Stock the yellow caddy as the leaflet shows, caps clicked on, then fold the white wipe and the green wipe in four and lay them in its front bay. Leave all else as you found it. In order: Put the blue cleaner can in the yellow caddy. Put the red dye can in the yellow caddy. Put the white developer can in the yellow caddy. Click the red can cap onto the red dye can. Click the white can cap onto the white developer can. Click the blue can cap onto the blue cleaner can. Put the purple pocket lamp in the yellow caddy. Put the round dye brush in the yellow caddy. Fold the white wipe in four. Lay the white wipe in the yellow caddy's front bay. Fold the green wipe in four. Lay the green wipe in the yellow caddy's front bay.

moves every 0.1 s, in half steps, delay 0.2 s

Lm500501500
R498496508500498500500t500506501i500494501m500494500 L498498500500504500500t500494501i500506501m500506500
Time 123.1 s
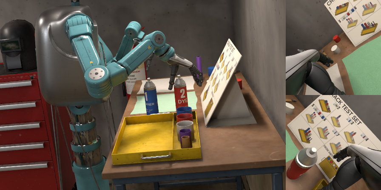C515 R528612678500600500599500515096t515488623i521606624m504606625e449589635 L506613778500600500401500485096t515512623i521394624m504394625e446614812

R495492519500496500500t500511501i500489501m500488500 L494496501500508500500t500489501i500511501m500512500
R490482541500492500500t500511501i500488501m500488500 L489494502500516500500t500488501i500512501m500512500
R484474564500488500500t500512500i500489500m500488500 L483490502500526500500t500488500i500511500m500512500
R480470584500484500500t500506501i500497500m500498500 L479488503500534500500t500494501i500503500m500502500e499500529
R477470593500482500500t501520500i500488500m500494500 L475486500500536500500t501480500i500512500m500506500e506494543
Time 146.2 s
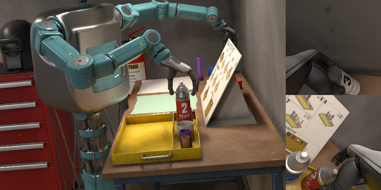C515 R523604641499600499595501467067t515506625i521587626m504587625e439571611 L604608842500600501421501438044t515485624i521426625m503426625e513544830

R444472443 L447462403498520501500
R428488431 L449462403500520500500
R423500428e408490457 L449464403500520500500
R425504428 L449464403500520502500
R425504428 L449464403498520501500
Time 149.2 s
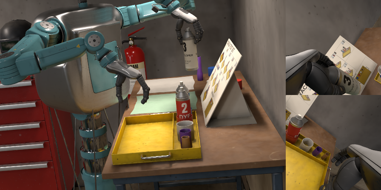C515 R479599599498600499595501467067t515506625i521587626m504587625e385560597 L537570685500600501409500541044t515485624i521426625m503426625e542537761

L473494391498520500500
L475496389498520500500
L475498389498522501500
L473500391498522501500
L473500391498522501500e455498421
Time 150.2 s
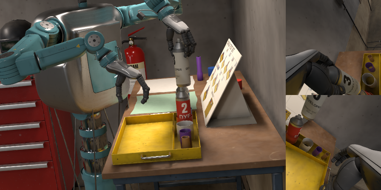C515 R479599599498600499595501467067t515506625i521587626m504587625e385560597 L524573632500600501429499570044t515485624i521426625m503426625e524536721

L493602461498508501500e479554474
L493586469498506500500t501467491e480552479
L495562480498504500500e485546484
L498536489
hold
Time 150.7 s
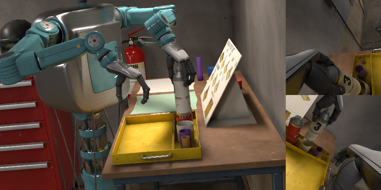C515 R479599599498600499595501467067t515506625i521587626m504587625e385560597 L521597620501600500434500575044t514485624i521426625m503426625e516548711

hold
hold
L500500500
hold
L500504498t503467491
L499510498502502500500
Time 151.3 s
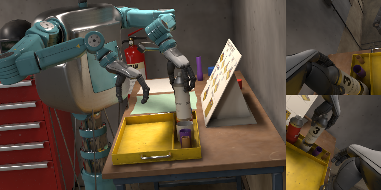C515 R479599599498600499595501467067t515506625i521587626m504587625e385560597 L521599619500600500434500575044t514485624i521426625m503426625e516550711

L499518498
L499524498
L500530498
L500536500
L500544500
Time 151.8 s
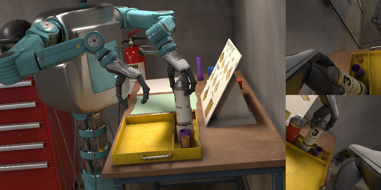C515 R479599599498600499595501467067t515506625i521587626m504587625e385560597 L521603619500600501435499576044t514485624i521426625m503426625e514553710

L500552500
L500550500t502482497i499511498m501507498
L500540500t500499500i500501500m500501500
L500524502t500501500i500499500m500499500
Lt500501500i500498500m500498500
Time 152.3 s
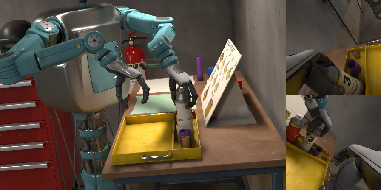C515 R479599599498600499595501467067t515506625i521587626m504587625e385560597 L521616619500600501435499576045t514486624i521426625m504425625e513560710

L500502500t500501500i500498500m500498500
Lt500502500i500498500m500498500
Lt500506500i500492500m500492500
Lt501508500i500489500m500489500
Lt501505500
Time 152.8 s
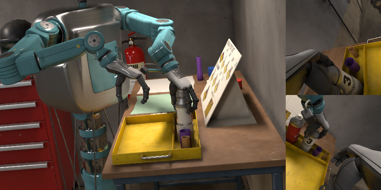C515 R479599599498600499595501467067t515506625i521587626m504587625e385560597 L521618619500600500435500576052t514489624i521422625m503422626e512560710

hold
L500496500m501499500
L500484500
L500464500t500499500e506474499
L500434500
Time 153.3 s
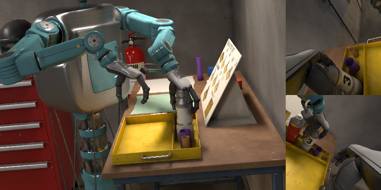C515 R479599599498600499595501467067t515506625i521587626m504587625e385560597 L521617619500600501435500576068t515495624i521412625m504412626e513560710

L502412507
L514416528
L528432554
L541452578e569472570
L548464592e572476585
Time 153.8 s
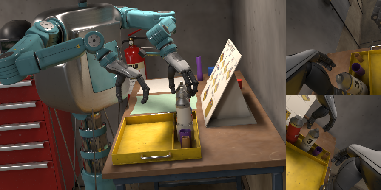C515 R479599599498600499595501467067t515506625i521587626m504587625e385560597 L522601621500600500435500576067t515494624i521412625m504412626e517551713

L550472599e566484592
L552476601e557488594
L554476602e550488601
L552476601e541490603
L552476601e533490603
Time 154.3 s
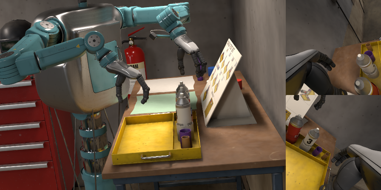C515 R479599599498600499595501467067t515506625i521587626m504587625e385560597 L535590647500600500435500576067t515494624i521412625m504412626e537545740

L552476601
L552476601
L552476601
L552476601
L550474601e494490601
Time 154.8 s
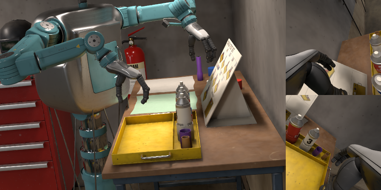C515 R479599599498600499595501467067t515506625i521587626m504587625e385560597 L548584673500600500435500576067t515494624i521412625m504412626e543544767

L550476601e488488594
L552474599
L552476599
L550476599
L550478601
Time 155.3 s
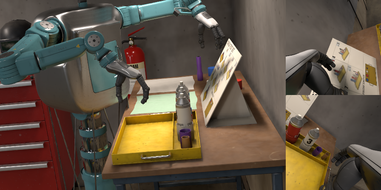C515 R479599599498600499595501467067t515506625i521587626m504587625e385560597 L562577699500600500435500576067t515494624i521412625m504412626e539542792

L552480601
L552486601
L552492601
L554496602
L554500602
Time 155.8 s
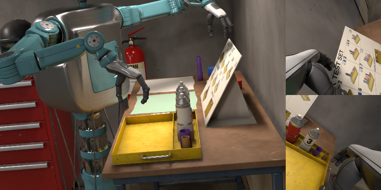C515 R479599599498600499595501467067t515506625i521587626m504587625e385560597 L575572726500600500435500576067t515494624i521412625m504412626e531543810

L552502601
L550506599
L541530584500500500500
L533558566
L524584547
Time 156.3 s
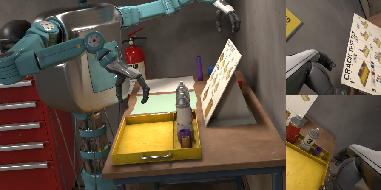C515 R479599599498600499595501467067t515506625i521587626m504587625e385560597 L587572750500600500435500576067t515494624i521412625m504412626e525545818

L517600533
L512610526
L511612521
L511612521
L510612519
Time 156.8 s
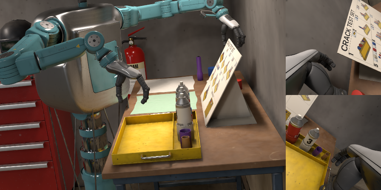C515 R479599599498600499595501467067t515506625i521587626m504587625e385560597 L594597762500600500435500576067t515494624i521412625m504412626e521549822

L510610519e513514487
L508602518
L507576514
L503552511
L503524505
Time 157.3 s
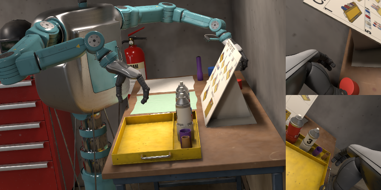C515 R479599599498600499595501467067t515506625i521587626m504587625e385560597 L596623767500600500435500576067t515494624i521412625m504412626e523552820

hold
hold
hold
L500510498
L499524498t500497500i500503500m500503500
L498542500t500495500i500505500m500505500
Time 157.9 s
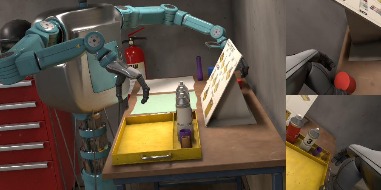C515 R479599599498600499595501467067t515506625i521587626m504587625e385560597 L597630768500600500435500576067t515494624i521412625m504412626e524554818

L500552500t500495500m500505500
L500546500t500495500i500505500m500505500
L500534500t500496500i500505500m500505500
L500516500t500496500i500505500m500506500
Lt500496500i500505500m500506500
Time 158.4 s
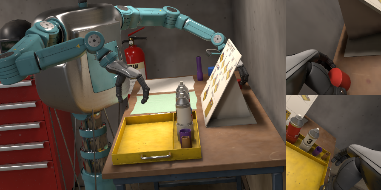C515 R479599599498600499595501467067t515506625i521587626m504587625e385560597 L597640768500600500435500576055t515488624i521419625m504418626e526559815

L500500500t500496500i500505500m500506500
Lt500501500i500505500m500501500
Lt500495500m500502499
Lt501481497i499510498m500506498
Lt502469493i499517496m500510497
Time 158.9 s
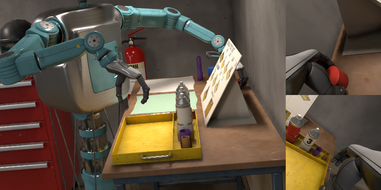C515 R479599599498600499595501467067t515506625i521587626m504587625e385560597 L597642768500600500435500576048t515487625i521425626m504424626e527559815

Lt503467491i499519495m500511497
Lt503466490i499522494m500514496
L500492500t503468491
L500476500
L499448498t502475494i500517496m500510497
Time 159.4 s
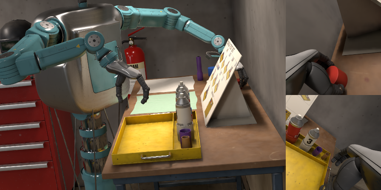C515 R479599599498600499595501467067t515506625i521587626m504587625e385560597 L597641768500600500435500576040t515481624i521427625m504426625e526559815

L498420493t502478495i500515497m500509498
L494400490
L491390486
L490388483t501476494i500516496m501510497
L492388484t502472493i500518495m501511497
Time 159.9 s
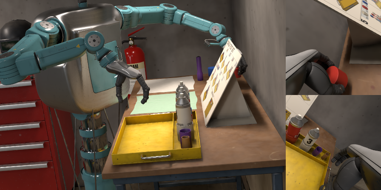C515 R479599599498600499595501467067t515506625i521587626m504587625e385560597 L595621766500600500435500576041t515482624i521427625m504426625e523552821

L492388484t502469491i499520494m501512496
L490388483t503468491i499521494m500513496
L490388483
L490388483
L486394474
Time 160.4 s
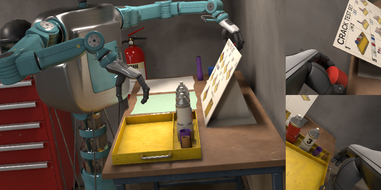C515 R479599599498600499595501467067t515506625i521587626m504587625e385560597 L593594762500600500435500576040t515482624i521428625m504427625e521548823

L477404457e519482482
L466428438t503470492i499518495m500511497e519482480
L454460419t502477495i499514497m500508498e522486479
L447488407t502475494i499515496m500509497
L444498402t503472493i499517496m501510497
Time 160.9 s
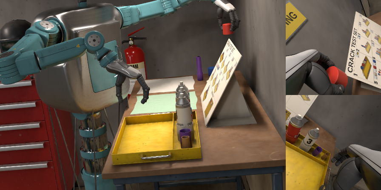C515 R479599599498600499595501467067t515506625i521587626m504587625e385560597 L585570749500600500435500576040t515482624i521427625m504427625e525543818

L442502401t503469492i499519495m501511497
L442508401t503467490i499520494m501512496
L444514402
L446520402e532494444
L445524404e532494438
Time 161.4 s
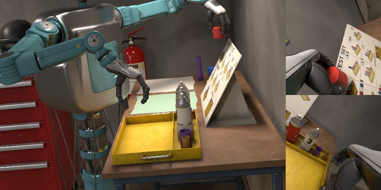C515 R479599599498600499595501467067t515506625i521587626m504587625e385560597 L571571723500600500435500576040t515482624i520428625m505427625e532543808

L443526404e530498435
L443528406e529500423
L445528404e526500418
L445528404
L445528404
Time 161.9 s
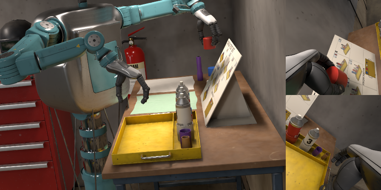C515 R479599599498600499595501467067t515506625i521587626m504587625e385560597 L556578698500600501435499576039t515482624i520428625m505427625e540542789

L445528406
L445528406
L443528404t503471492i500518495m500511497e498504399
L445528404t502477495i500514497m500508498e490502397
L445526404t502476495i500515497m500509498e483506399
